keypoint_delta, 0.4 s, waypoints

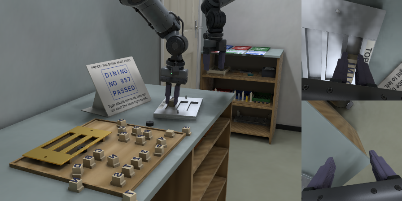R 286 268 1472, 0 100 0, 87 0 48, 74. L 77 342 1180, -8 100 2, -97 -8 25, 20. Base. Camera 382, 0 28 96, 100 1 0

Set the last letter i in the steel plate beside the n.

R501500500 L489505503528503495510497500 B500500500
